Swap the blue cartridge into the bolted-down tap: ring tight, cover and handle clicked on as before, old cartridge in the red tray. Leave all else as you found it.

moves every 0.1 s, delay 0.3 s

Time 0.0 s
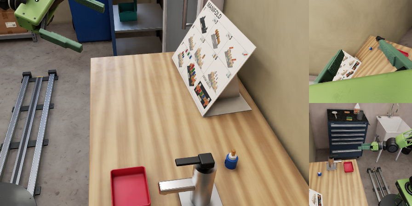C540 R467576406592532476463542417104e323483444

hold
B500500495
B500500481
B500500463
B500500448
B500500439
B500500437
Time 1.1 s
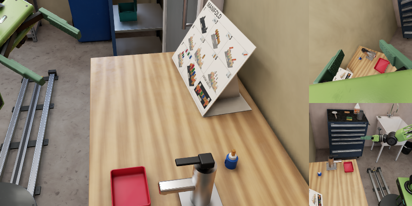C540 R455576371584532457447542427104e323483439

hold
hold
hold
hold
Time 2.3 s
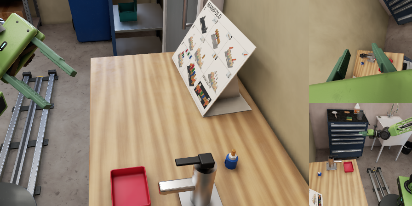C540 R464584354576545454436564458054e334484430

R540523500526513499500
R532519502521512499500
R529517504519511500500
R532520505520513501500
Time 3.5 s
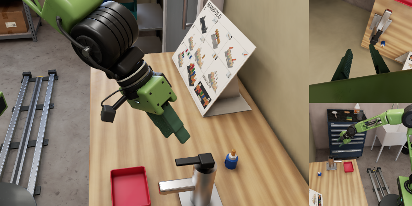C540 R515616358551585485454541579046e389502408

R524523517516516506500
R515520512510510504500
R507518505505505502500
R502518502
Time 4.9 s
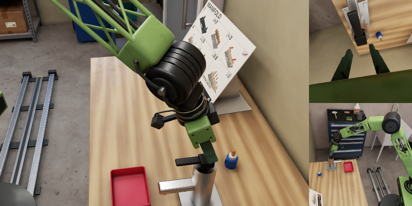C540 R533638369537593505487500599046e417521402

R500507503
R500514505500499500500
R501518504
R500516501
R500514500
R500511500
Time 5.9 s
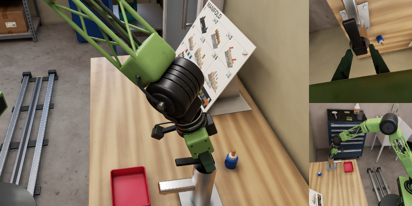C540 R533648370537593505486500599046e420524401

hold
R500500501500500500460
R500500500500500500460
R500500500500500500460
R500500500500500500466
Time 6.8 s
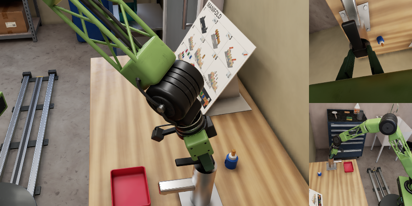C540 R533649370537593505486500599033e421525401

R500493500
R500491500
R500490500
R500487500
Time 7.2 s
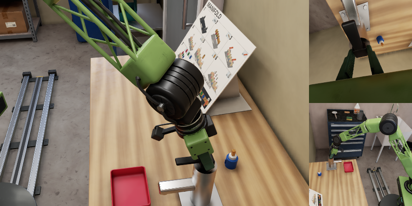C540 R533648370537593505486500599033e421524401

R500486500
R500491500
hold
R500500500
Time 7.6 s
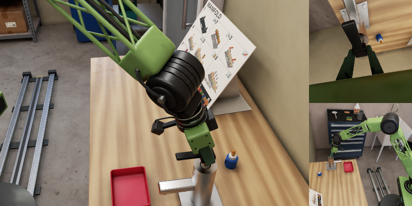C540 R533643370537593505486500599033e419523402

hold
R500499502
R499499510
R497499521
R494508533
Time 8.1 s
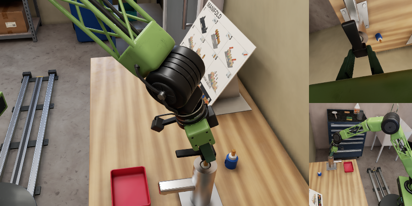C540 R533642370537593505486500599033e418522402

R494520540
R494530542
R494533540
R494537536
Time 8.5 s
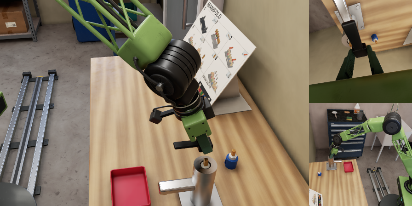C540 R532643379537593505486500599033e417520407

R494540533
R495542528
R497543523
R498540516501501500500
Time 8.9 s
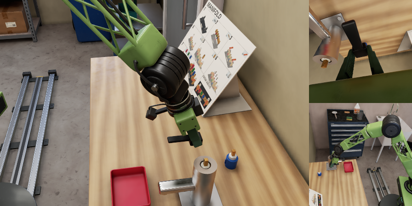C540 R530657396537593505486500599033e422522414

R498533510
R499524505
R500519502
R499514500
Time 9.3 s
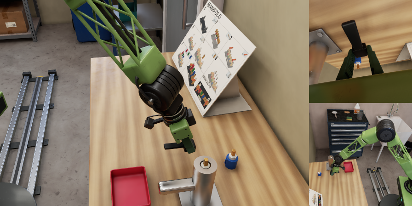C540 R529675406537593505487500599033e431529418

R499510500
R500506500
R501505500
R500503500
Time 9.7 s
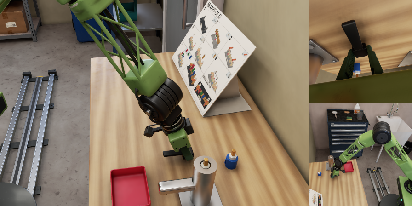C540 R528684408537593506487499599033e436533418

R500503500
hold
hold
hold
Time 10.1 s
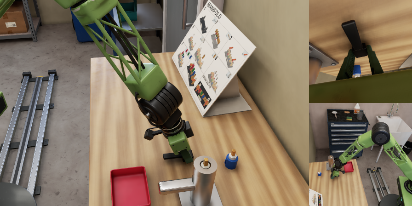C540 R528686408537593506487499599033e437535417

R500500500500500500514
hold
hold
hold
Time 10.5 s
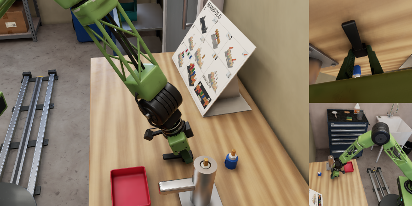C540 R528687408537593505487499599033e437535417

R500496500
R500487500
R500481500
R500480500
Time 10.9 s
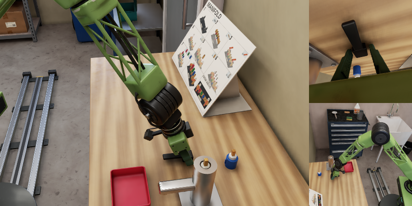C540 R528687408537593505487499599047e437535417

R500486500
hold
R500499500
hold
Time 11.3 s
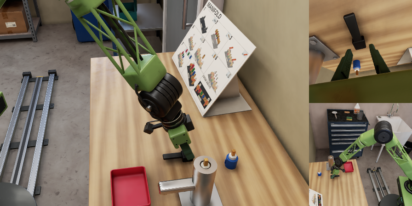C540 R528679408537593505487499599047e433531418

hold
R501484498500502500523
R501467495500505500500
R501454490500508500500
R503453483500510501500
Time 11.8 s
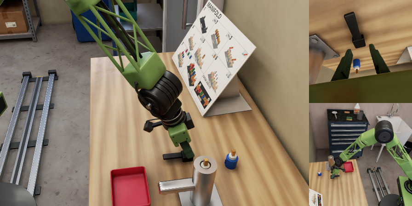C540 R528678408537593505487499599047e433530418

R504453475500512501500
R505455468499514500500
R506462461499514500500
R507468456500514500500
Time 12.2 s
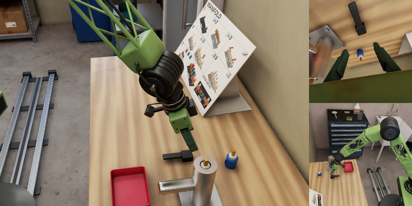C540 R529661403536593502498499600070e424522419

R508476452500513500500
R508487451499511499500
R507507461499508499500
R504525474
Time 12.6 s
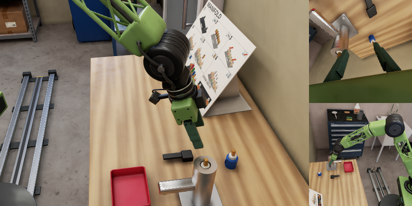C540 R531644387536593494519500598070e417518415

R503532489500502500500
R500529496
R500521500
R500516500
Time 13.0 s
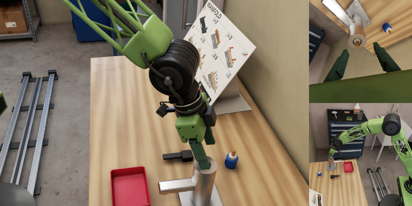C540 R533645370535593489530500595070e420522407

R500511501
R499507501
R500504500
hold
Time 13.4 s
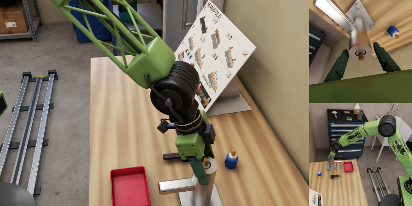C540 R534656369535593489531500595070e424526405

R500500500
hold
R500500500500500500460
R500500500500500500460
R500500500500500500460
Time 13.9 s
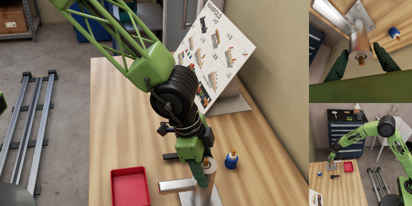C540 R533658369535593489531500595070e425527405

R500500500500500500460
R500500500500500500490
R500500500500500500490
R500499500500500500490
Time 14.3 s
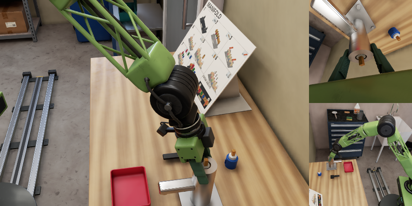C540 R533658369535593489531500595056e425527405

R500496500
R500491500
R500485500
R500485500
R500481500
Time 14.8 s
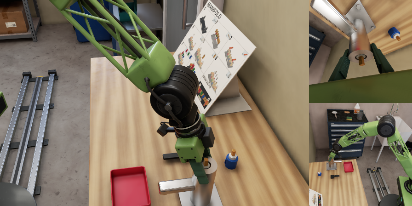C540 R534657369535593489531500595055e425527405

R500475500
R500474500
R500475500
R500485500
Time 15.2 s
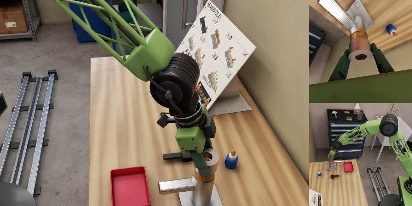C540 R533649369535593489531500595055e422524406

R500495500
hold
hold
R503496509500499500500
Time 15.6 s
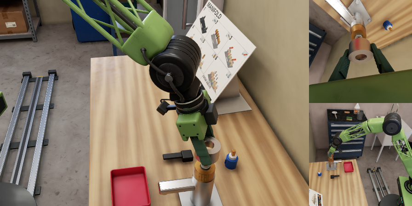C540 R533640369535593489531500595055e418520407

R506495520500498500500
R508504533500497500500
R510518541500496500500
R512527544500495500500
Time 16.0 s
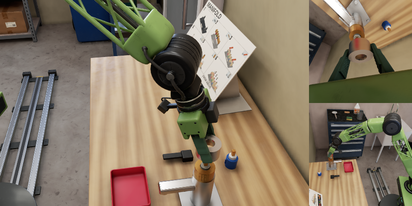C540 R534640372535593489530500595055e418520408

R511530544500495500500
R510531542500494500500
R511532541500494500500
R511534540500494500500
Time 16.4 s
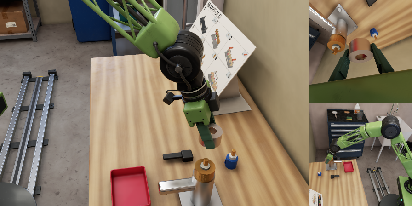C540 R539647389536593491524500597055e423522415

R510535540500494500500
R509535539500494500500
R509534536501495499500
R508532530501496499500
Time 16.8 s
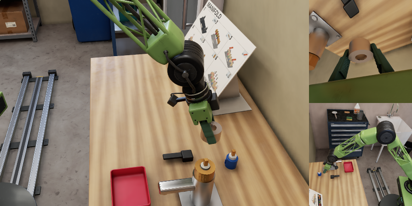C540 R544662407536593494516501599055e431528423

R506527524500497500500
R504521516
R503517510500499500500
R501513504
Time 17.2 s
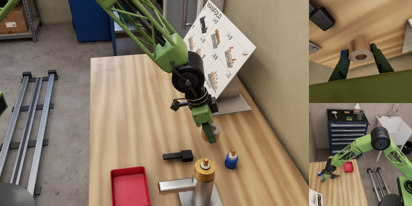C540 R548676421537593497509500600055e440536430

R500510501
R500507500
R500505500
R500504500
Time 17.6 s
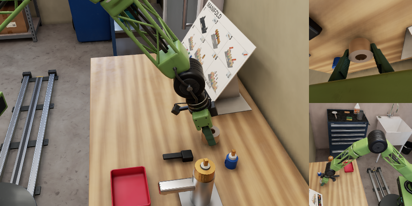C540 R549683425537593497507500600055e445541432

R499503500
hold
hold
hold
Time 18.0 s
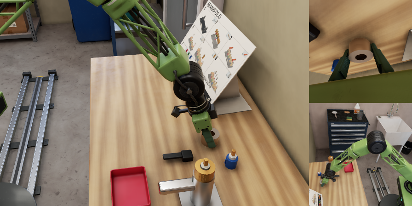C540 R549686425537593497507500600055e446542432

R500501500500500500512
hold
hold
hold
R500494500
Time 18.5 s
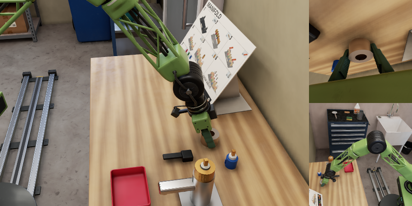C540 R549686425537593497508500600059e446543432

R500486500
R500475498500501500500
R499466496502504501500
R497465490505512502500
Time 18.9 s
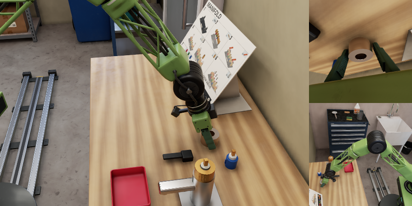C540 R549684425537593497508500600067e446542432

R495469480508522503500
R493476474511529504500
R492479473512533504500
R492481474511534505500
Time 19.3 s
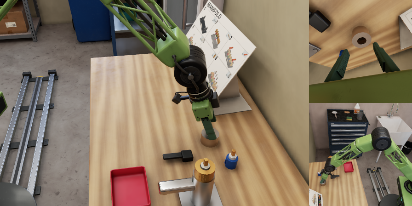C540 R548671422535594497520495598067e440536431

R493483476510534505500
R494486476509534505500
R493486477509535505500
R493486477508535505500
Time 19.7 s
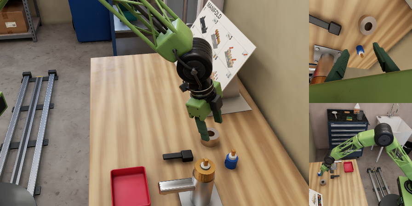C540 R544661411527596498565483574067e435532425

R493487477508535505500
R494487478507535505500
R493488477506535505500
R493487477505535505500
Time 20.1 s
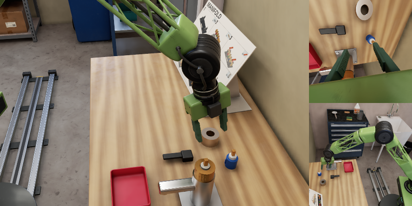C540 R541655401519598498594482529067e433531420

R492487475505536505500
R492487473504536505500
R492487473503536505500
R492487469502536505500
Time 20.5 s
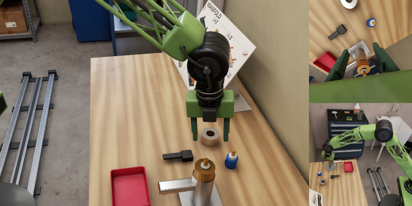C540 R538650391511599499596489476067e432531415

R490488464502535505500
R491498468501535504500
R495515480500535503500
R498527492500534502500
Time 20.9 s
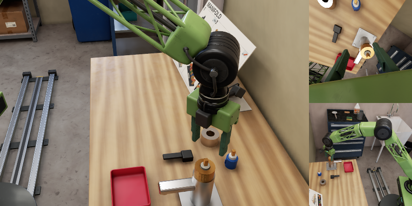C540 R534644378504600500570497429067e431531408

R499528497500531500500
R499522499500526500500
R500517500500520500500
R501514500500514500500
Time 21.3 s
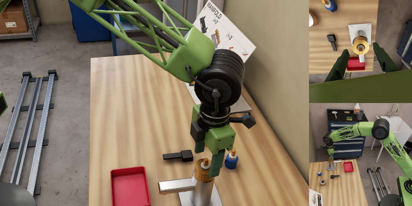C540 R532651370500600500526500403067e433535402

R500509501500510500500
R500505501500506500500
R500502500
hold
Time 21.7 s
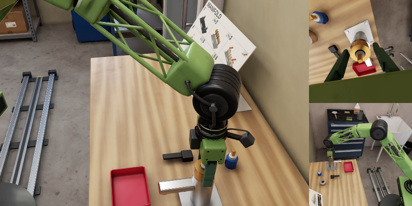C540 R532658370500600500498500400067e436538401

hold
hold
R500500500500500500460
R500500500500501500460
R500500500500500500460
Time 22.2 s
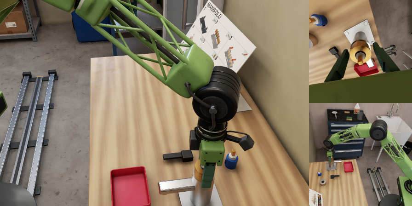C540 R532659370500600500495500400067e436538401

R500500500500500500460
R500500500500500500490
R500500500500500500490
R500500500500491500490
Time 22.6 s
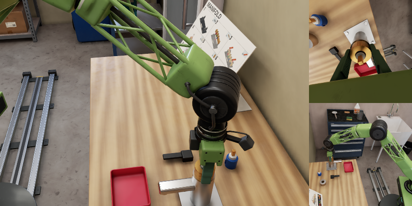C540 R532659370500600500495500400049e436538401

R500500500500475500500
R500499500500463500500
R500499500500459500500
R500499500500459500500
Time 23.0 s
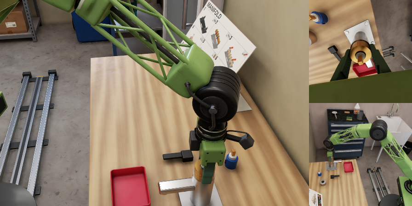C540 R532659370500600500505500400049e436538401

R500499500500459500500
R500499500500459500500
R500499499500460500500
R500499499500460500500
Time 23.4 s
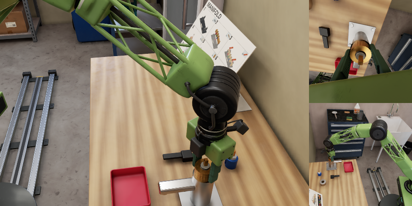C540 R532659370500600500561500421049e436538401

R500499499500459500500
R500499500500459500500
R500499499500459500500
R501499499500459500500
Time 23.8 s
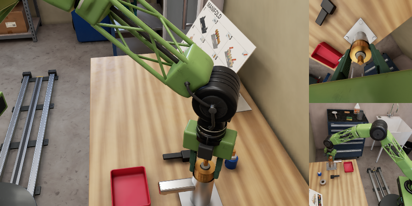C540 R531659370500600500595500470049e436538401

R501499499500459500500
R501499499500459500500
R501498499500460500500
R501498499500460500500
